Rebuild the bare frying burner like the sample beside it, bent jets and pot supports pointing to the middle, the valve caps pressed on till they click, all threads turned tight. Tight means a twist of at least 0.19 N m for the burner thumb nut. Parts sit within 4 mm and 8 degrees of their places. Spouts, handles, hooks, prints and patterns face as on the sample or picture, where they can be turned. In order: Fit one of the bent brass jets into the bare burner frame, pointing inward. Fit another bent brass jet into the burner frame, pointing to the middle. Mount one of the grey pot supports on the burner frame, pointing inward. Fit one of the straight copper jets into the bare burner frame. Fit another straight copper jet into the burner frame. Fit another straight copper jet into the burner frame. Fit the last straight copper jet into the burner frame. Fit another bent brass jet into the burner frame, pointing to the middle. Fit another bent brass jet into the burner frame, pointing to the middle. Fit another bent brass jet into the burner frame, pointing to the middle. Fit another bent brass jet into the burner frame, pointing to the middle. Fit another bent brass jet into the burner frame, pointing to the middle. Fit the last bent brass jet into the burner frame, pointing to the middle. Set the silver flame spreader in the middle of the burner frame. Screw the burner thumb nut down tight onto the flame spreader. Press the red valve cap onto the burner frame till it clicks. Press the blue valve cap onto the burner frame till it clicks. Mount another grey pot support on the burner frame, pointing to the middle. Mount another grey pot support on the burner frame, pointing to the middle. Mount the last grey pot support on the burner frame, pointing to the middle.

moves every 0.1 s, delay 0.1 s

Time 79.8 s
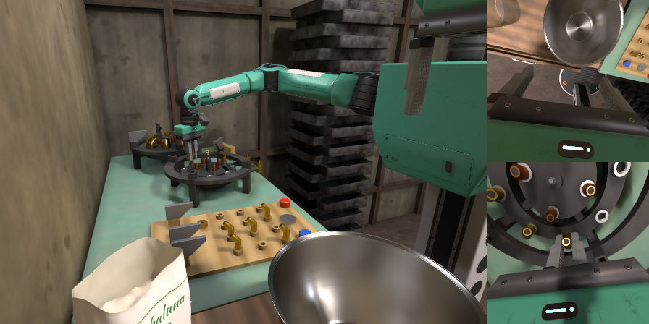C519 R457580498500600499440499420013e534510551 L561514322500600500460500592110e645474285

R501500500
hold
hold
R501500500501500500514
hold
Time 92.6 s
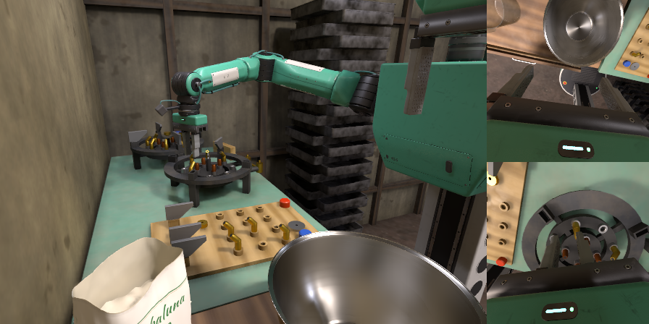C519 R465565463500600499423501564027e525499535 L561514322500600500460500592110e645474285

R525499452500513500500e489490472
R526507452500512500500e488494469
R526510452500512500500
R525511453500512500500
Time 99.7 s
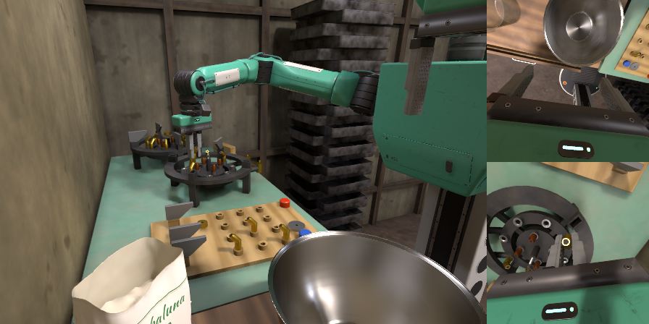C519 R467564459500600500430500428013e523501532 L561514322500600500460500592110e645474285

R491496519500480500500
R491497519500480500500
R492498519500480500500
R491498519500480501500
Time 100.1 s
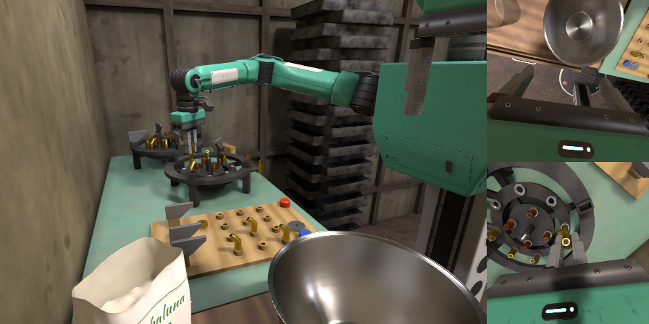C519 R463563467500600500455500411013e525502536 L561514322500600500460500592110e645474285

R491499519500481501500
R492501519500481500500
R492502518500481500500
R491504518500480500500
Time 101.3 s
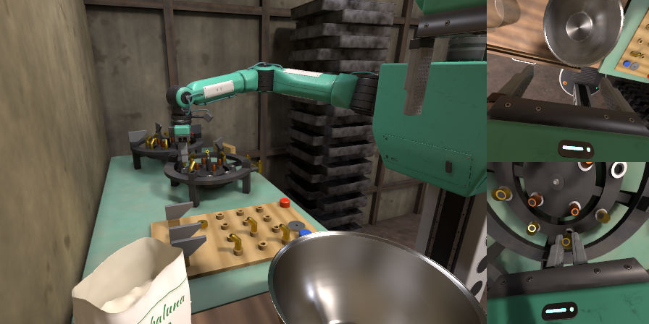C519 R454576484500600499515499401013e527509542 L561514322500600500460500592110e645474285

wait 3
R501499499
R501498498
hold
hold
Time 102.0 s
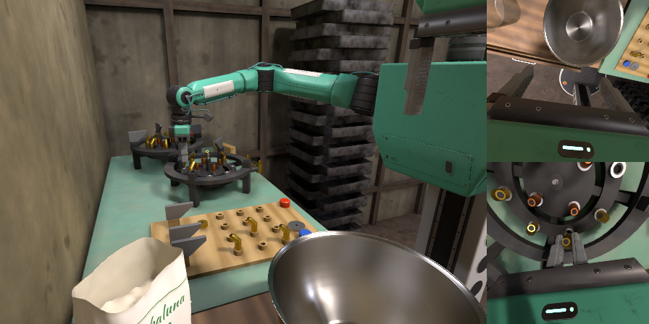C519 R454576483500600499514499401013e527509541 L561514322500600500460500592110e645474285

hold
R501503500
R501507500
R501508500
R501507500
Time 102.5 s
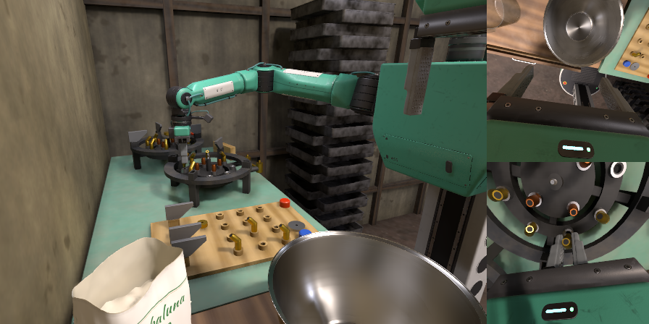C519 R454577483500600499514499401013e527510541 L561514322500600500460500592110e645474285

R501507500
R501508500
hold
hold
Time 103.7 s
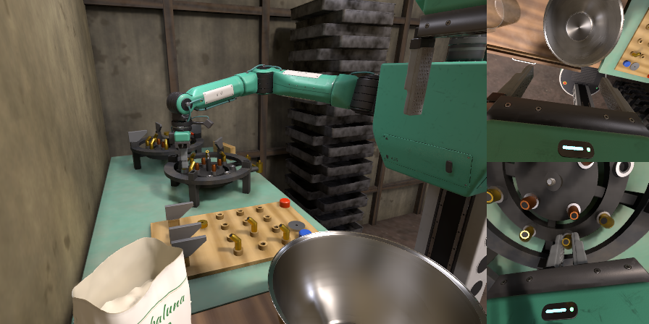C519 R454581483500600499514499401013e526511541 L561514322500600500460500592110e645474285

hold
hold
R502497500
R501488500
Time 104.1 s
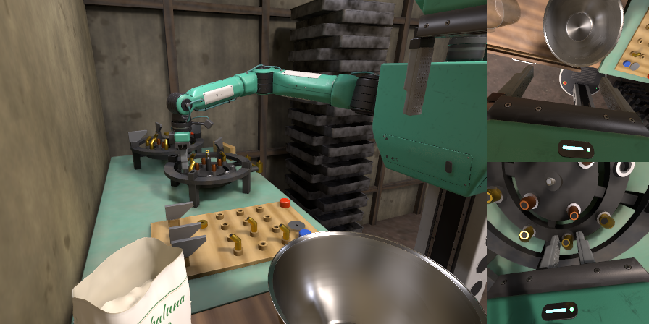C519 R454582483500600499514499401027e526511541 L561514322500600500460500592110e645474285

R501477500
R504462497
R508454491500499500500
R518461477500498500500e499483494
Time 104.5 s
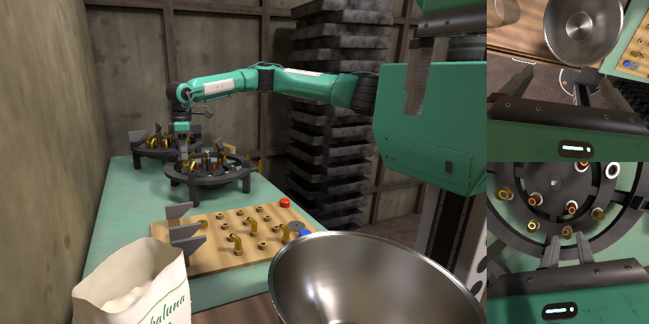C519 R454571482500600499514499401027e527509542 L561514322500600500460500592110e645474285

R528475463500497500506
R535490456501497500500
R536499453500497500500
R536506453500497500500
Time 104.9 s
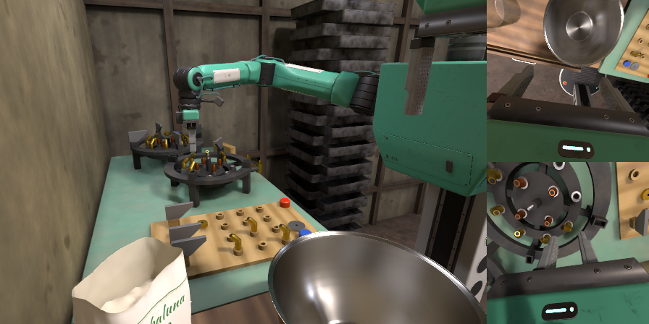C519 R466562467499600500519500402033e527503539 L561514322500600500460500592110e645474285

R536509454500497500500e490497481
R536510454500497499500e489495477
R536510454499497499500e488496474
R536511454499497500500e487498471
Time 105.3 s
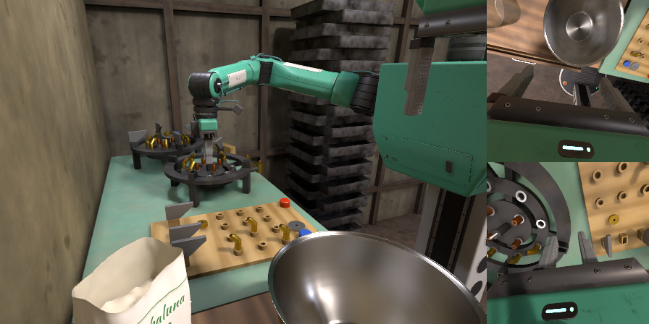C519 R480566447500600500523500403033e523502532 L561514322500600500460500592110e645474285

R535511455499497500500e487499469
R536512455500497500500e487500466
R535513455500496500500e487501462
R535514455500496500500e488502460
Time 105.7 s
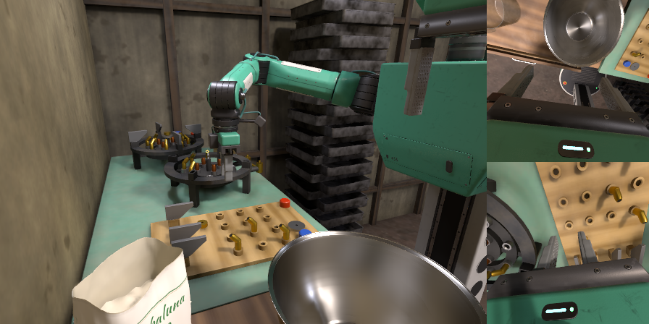C519 R495571428499600500527500404033e518501519 L561514322500600500460500592110e645474285

R534515457499497500500e490502459
R531518461499498500500
R526519468499498500500
R516520481
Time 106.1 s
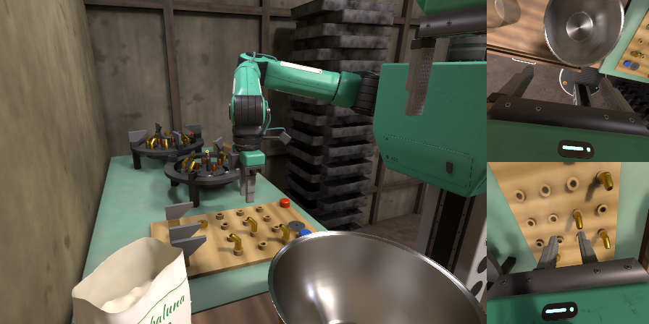C519 R508579410499600500531500405033e513502503 L561514322500600500460500592110e645474285

R507517493500499499500
R501510500
hold
hold
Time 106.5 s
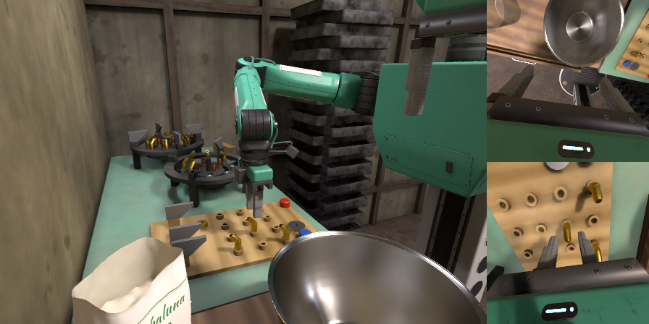C519 R511585407500600500532500405033e512505497 L561514322500600500460500592110e645474285

hold
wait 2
R500499502
hold
hold
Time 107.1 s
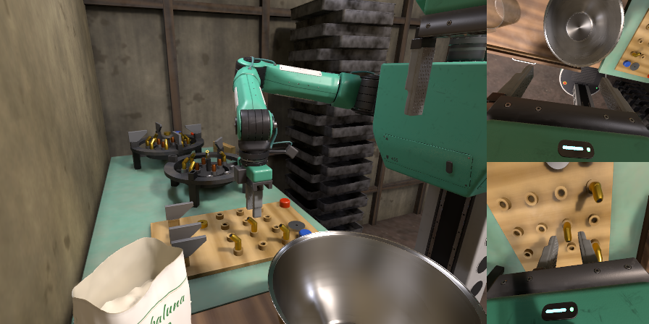C519 R511585407500600500532500405033e512505497 L561514322500600500460500592110e645474285

hold
R501509502
R500518502
R500523501
R501522500
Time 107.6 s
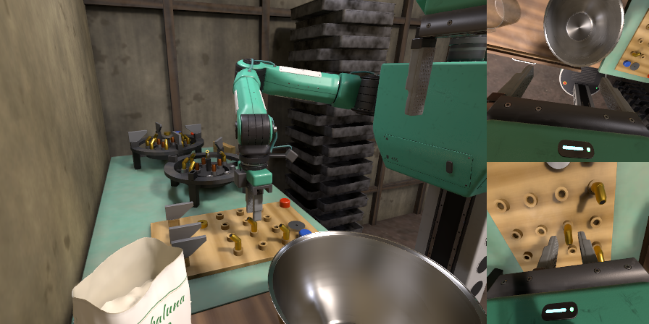C519 R511589407500600500532500405033e511507497 L561514322500600500460500592110e645474285

R501517501
R501511501
hold
R501501501
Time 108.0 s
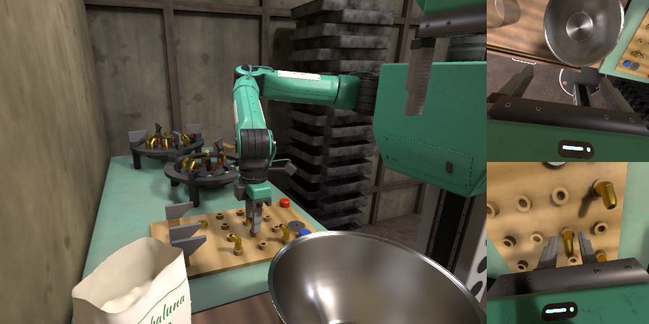C519 R511596407500600500532500405033e511512496 L561514322500600500460500592110e645474285

R501500501500500501466
hold
hold
hold
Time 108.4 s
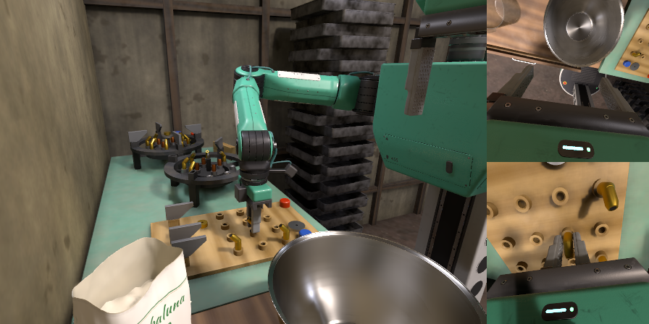C519 R511597407500600500532500405014e511512495 L561514322500600500460500592110e645474285

hold
hold
R500488501
R500477502499501500500e502486503
R496472508499507500500e503484510
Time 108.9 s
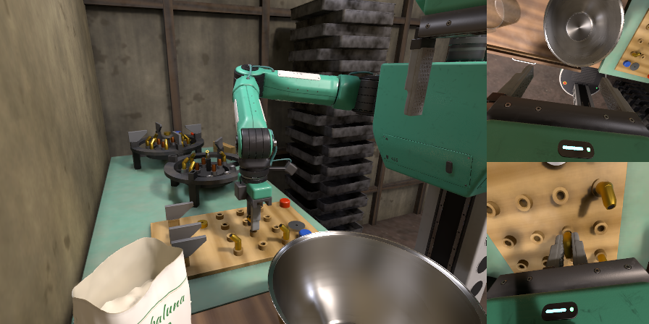C519 R511594407500600500532500405013e511511496 L561514322500600500460500592110e645474285

R492474517500514500500
R488478522500518500500
R488483524500519500500
R487487524500520500500
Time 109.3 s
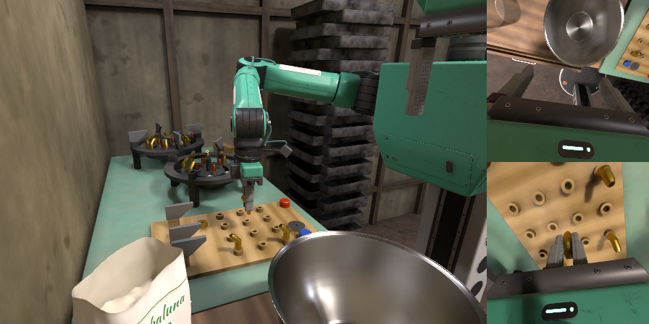C519 R507584414499600499512499401013e512505503 L561514322500600500460500592110e645474285

R487488524500520500500
R487489524500520500500
R487490525500520500500
R488491524500520500500e506496517
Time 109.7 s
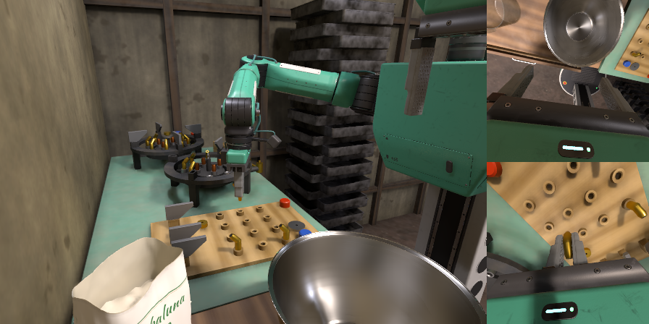C519 R501579424500600499483499401013e515503513 L561514322500600500460500592110e645474285

R488491524500520500500e507494518
R487491524500520500500
R487491524500520500500
R487491524500520500500
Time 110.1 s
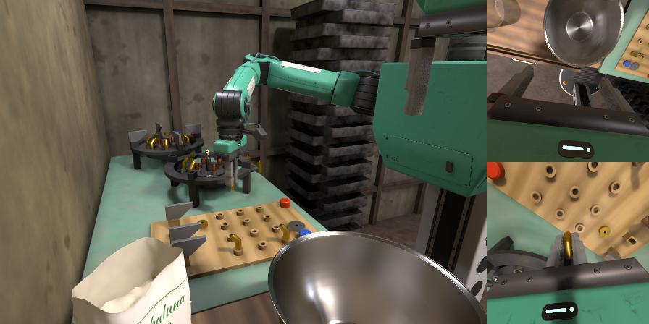C519 R496576434500600499455499411013e518502522 L561514322500600500460500592110e645474285

R487492524501520500500
R487493524501520500500
R488493524500520500500
R488493525500520500500
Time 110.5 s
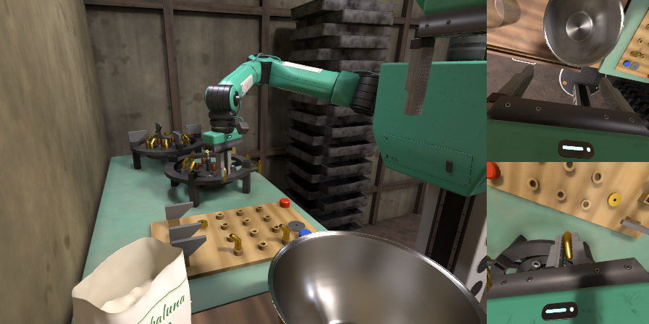C519 R490573444500600500431500428013e521501529 L561514322500600500460500592110e645474285

R488493524500520500500e508497514
R487494523500520501500
R487494523500520501500
R488496524500520500500
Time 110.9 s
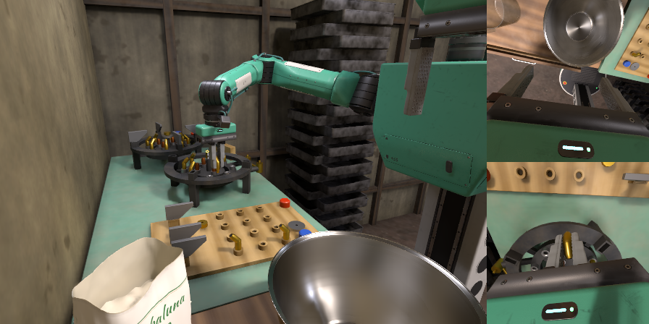C519 R484571454500600499413499451013e525501536 L561514322500600500460500592110e645474285

R488498524500519500500
R488502523500519500500
R489506521500518500500
R493512514500512500500
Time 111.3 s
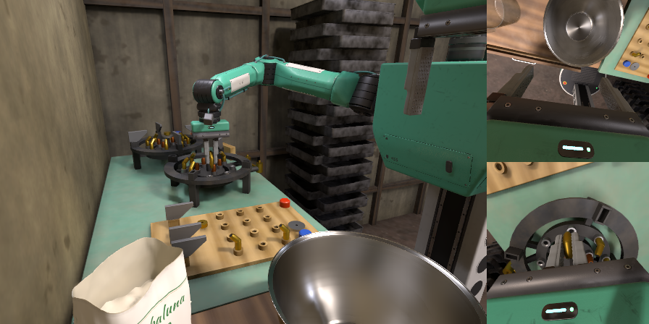C519 R479571464500600499402500478013e528503542 L561514322500600500460500592110e645474285

R498516506500505501500
R500511501
R501503500
hold
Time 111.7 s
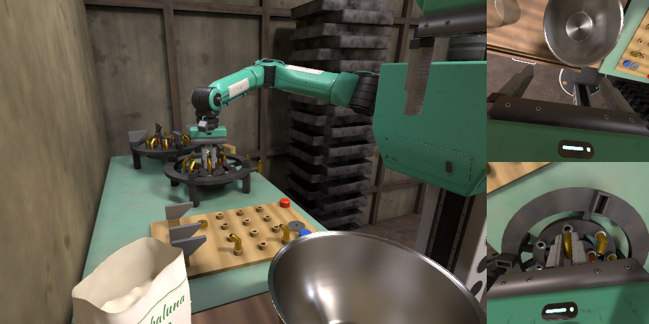C519 R477576466499600499401499485013e529505543 L561514322500600500460500592110e645474285

hold
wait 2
R501498499
hold
hold
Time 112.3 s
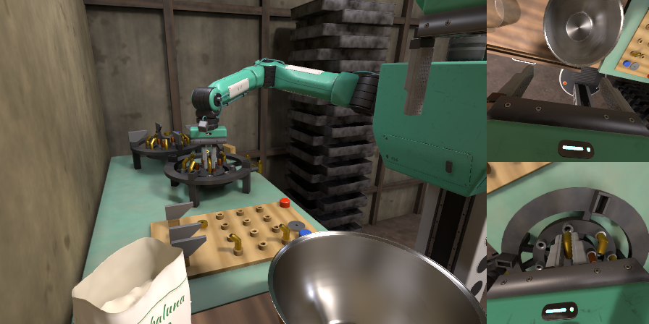C519 R477576466499600499401499485013e529505543 L561514322500600500460500592110e645474285

hold
R501503499
R501507499500500499500e496499494
R501508500
R501507500
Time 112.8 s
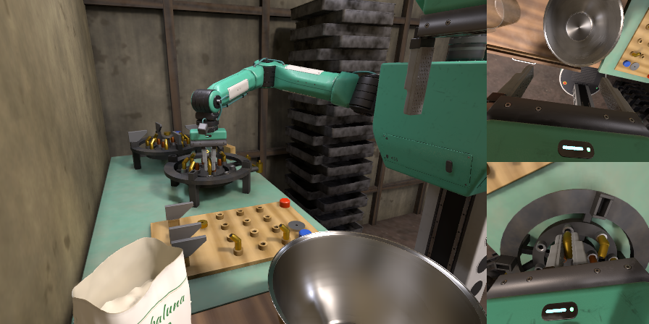C519 R477578466500600499401500485013e528505542 L561514322500600500460500592110e645474285

R501508500
R501508500
R501505500
hold
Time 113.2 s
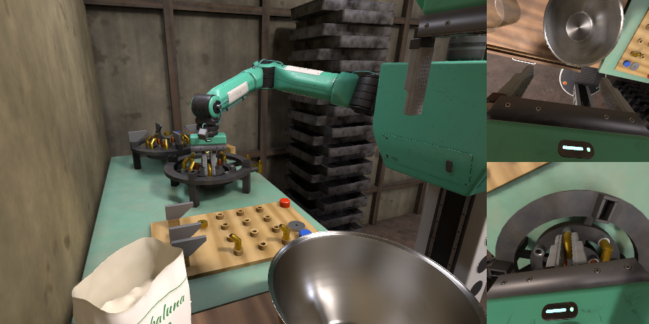C519 R477582466500600499401500485013e528506542 L561514322500600500460500592110e645474285

hold
R501500501500500500514
hold
R501500500
hold
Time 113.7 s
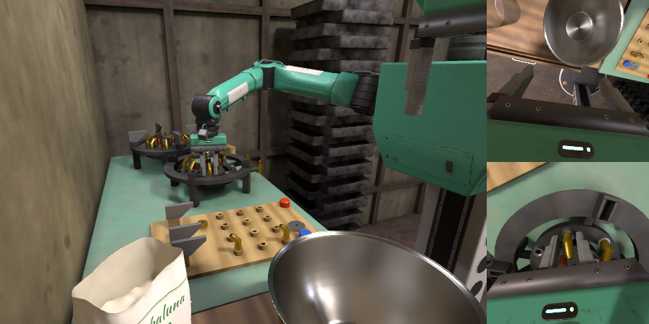C519 R477582466500600499401500485027e528506542 L561514322500600500460500592110e645474285

R501497500
R501488500
R502477498500501500500
R504463490500505500500
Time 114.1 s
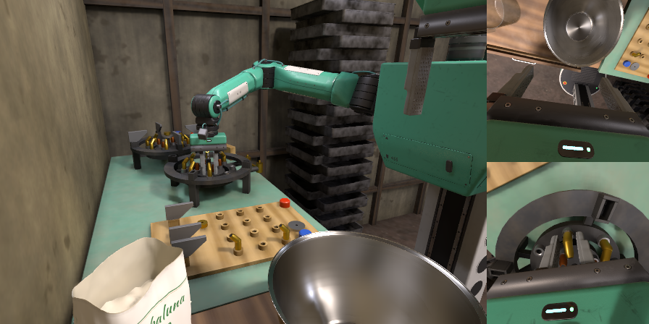C519 R477581466500600499401500485027e528506542 L561514322500600500460500592110e645474285

R506454481500510500500e497480488
R509460472500514500500
R512472465500518500506
R513486462500520500500
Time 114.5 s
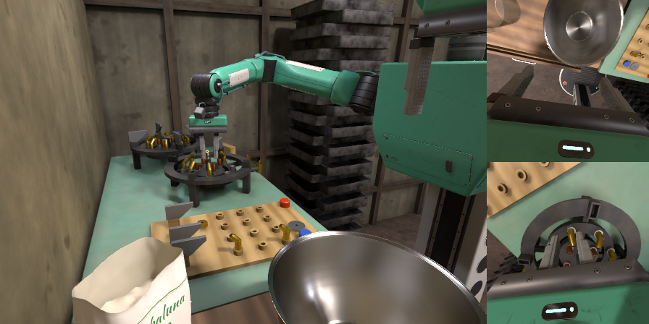C519 R479565459500600499400500498027e527499539 L561514322500600500460500592110e645474285

R512494462501520500500
R513500462500519500500e488489468
R513503461500520500500
R513506462500520501500
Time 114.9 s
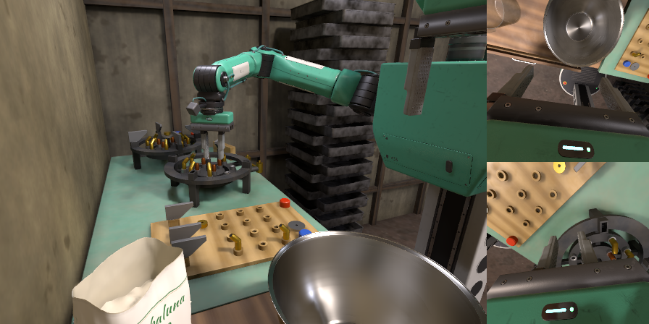C519 R484561442500600500404500526033e522494527 L561514322500600500460500592110e645474285

R513509462500520500500
R513509462499520500500
R513510462499520500500
R513510463500520500500e492498463
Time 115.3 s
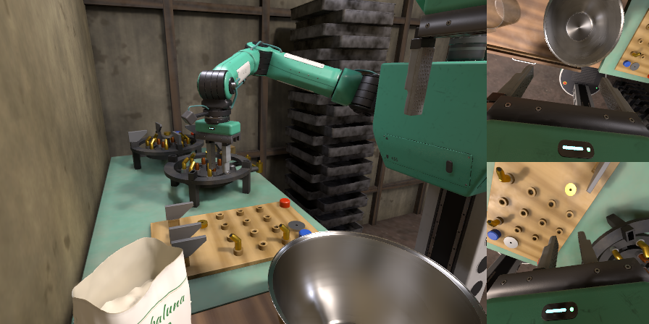C519 R489565426500600500416500554033e518492513 L561514322500600500460500592110e645474285

R513511462500520500500e494497461
R513511462499520501500
R513512462499520501500
R512513462500520500500
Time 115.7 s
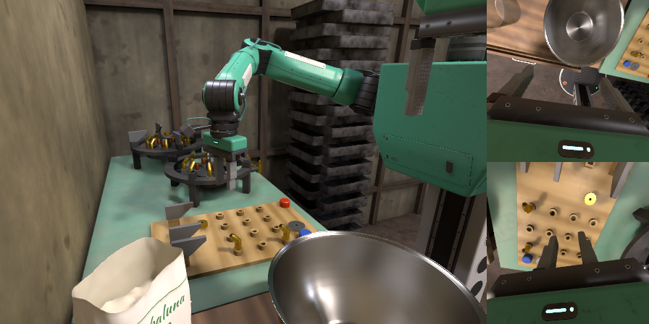C519 R494570410500600500435500576033e515491498 L561514322500600500460500592110e645474285

R513515463500519500500
R512519464499518500500
R511522469499517500500
R507522481500511500500
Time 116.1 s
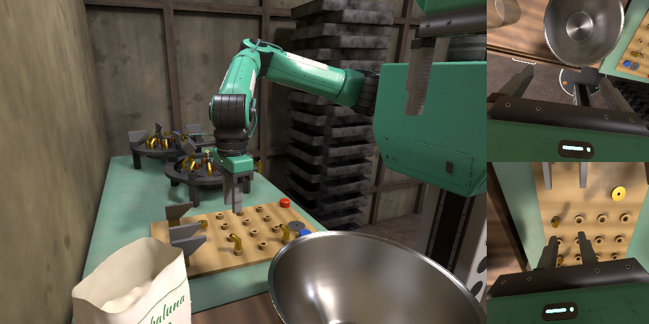C519 R499577393500600500458500591033e514494481 L561514322500600500460500592110e645474285

R504519493
R501511501
hold
R500499501
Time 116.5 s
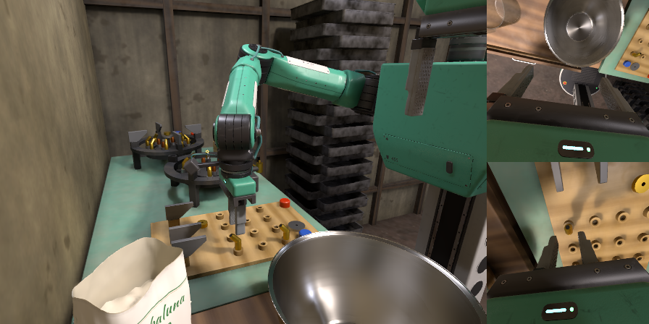C519 R501585388501600500468500595033e513498475 L561514322500600500460500592110e645474285

hold
R500501501
R500508501499500501500
R500517502e499506495
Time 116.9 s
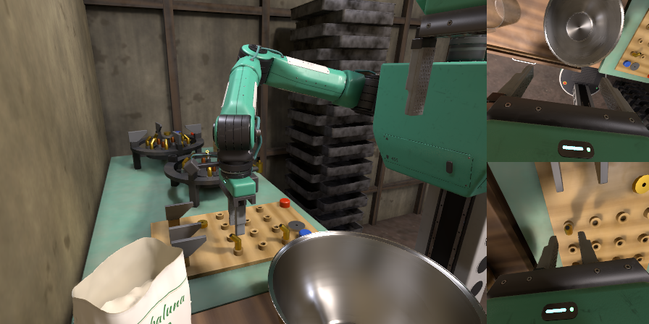C519 R501585388500600500467500595033e513498475 L561514322500600500460500592110e645474285

R501522502e498511494
R501522501e498513494
R501517501
R500510501
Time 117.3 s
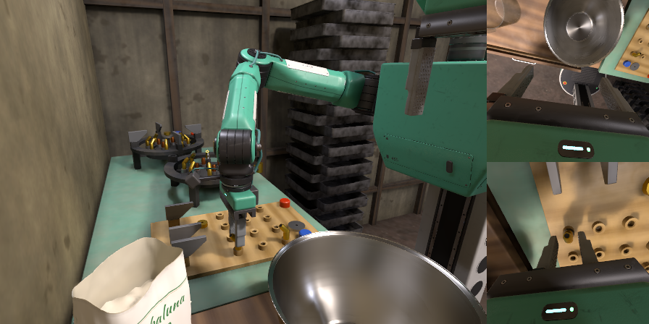C519 R501593388500600499467500595033e513501474 L561514322500600500460500592110e645474285

R500504501
hold
hold
R501499501500500500466
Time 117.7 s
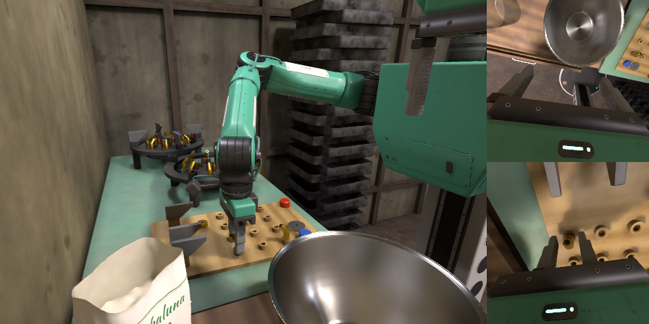C519 R500596388500600499467501595033e513503473 L561514322500600500460500592110e645474285

hold
hold
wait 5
R500499502
hold
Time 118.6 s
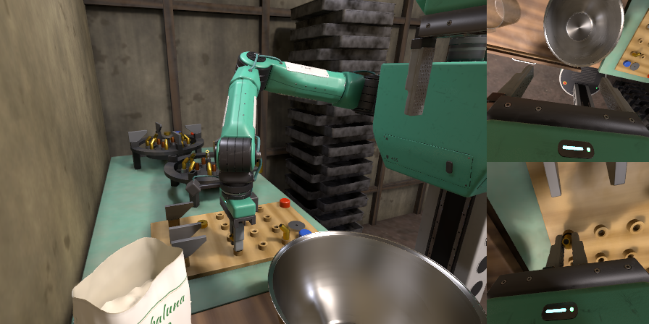C519 R501596388500600500467500595013e513503473 L561514322500600500460500592110e645474285

hold
hold
R501489501
R501479504
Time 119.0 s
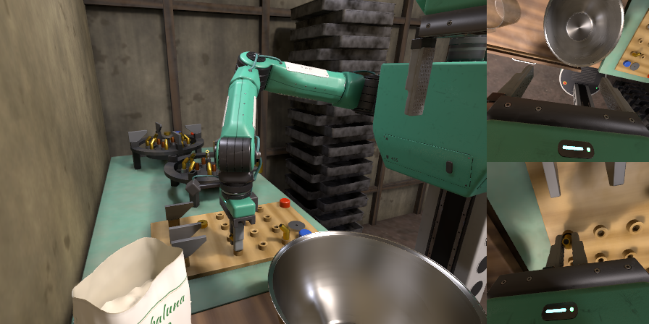C519 R500596388500600499467500595013e513503473 L561514322500600500460500592110e645474285

R500470515500501500500
R498468529500502500500
R497471544500502500500
R497478553500502499500
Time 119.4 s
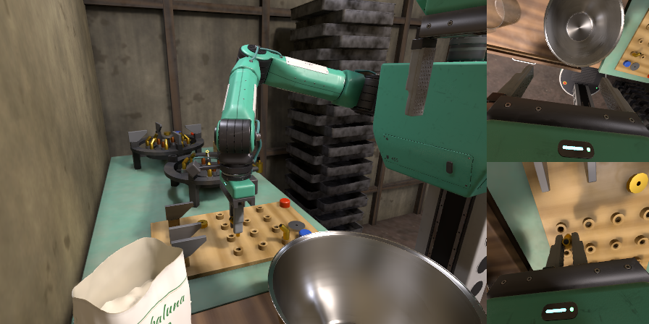C519 R500586394499600499469500595013e513497481 L561514322500600500460500592110e645474285

R497484557500503499500e506489553
R497486558500503500500
R497487558501503500500
R497488557501503500500
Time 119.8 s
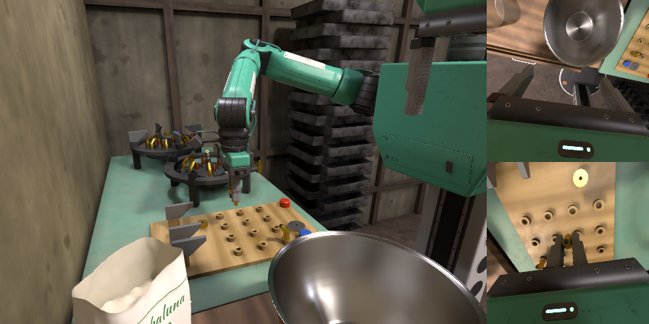C519 R499578417499600499472501596013e516491504 L561514322500600500460500592110e645474285

R496489557500503500500
R496489558500503500500e520501553
R497489558500503500500e521510552
R497489558501503500500e522519551
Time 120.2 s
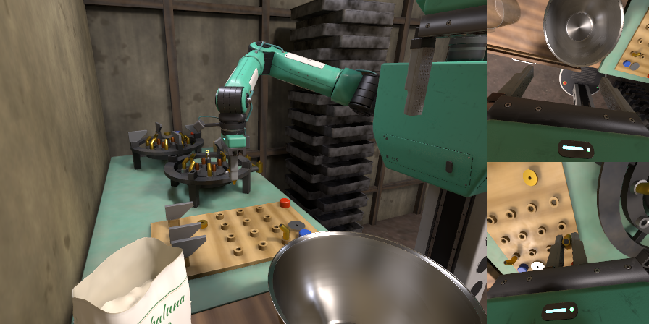C519 R497574441499600498476501597013e523492527 L561514322500600500460500592110e645474285

R497490558501503499500e525520549
R496491558501503500500e528516545
R497493557501503500500
R497495556500503500500e531526541
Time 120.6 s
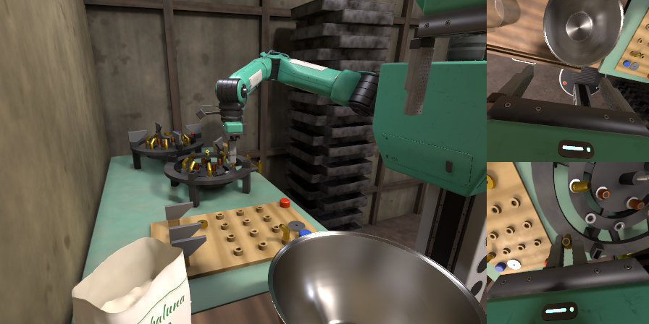C519 R496570466500600499481501598013e535499549 L561514322500600500460500592110e645474285

R497503552500503500500
R498511544501503500500
R499516527
R500517510
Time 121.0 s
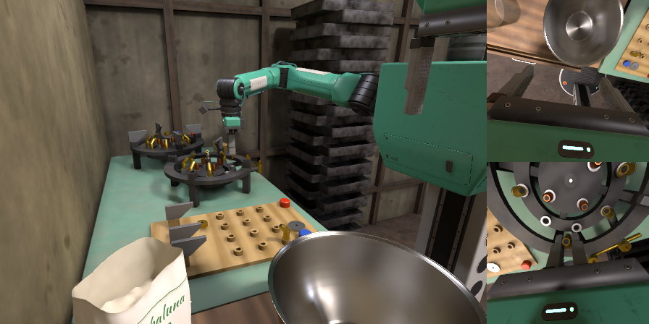C519 R494571487500600499485501599013e548509564 L561514322500600500460500592110e645474285

R501510500
R501503499
hold
hold
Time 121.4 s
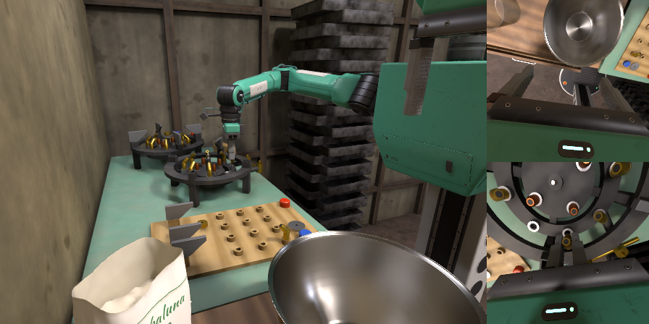C519 R494576490500600499485500599013e549511565 L561514322500600500460500592110e645474285

R501502500
R501506499
R501508499
R501507500
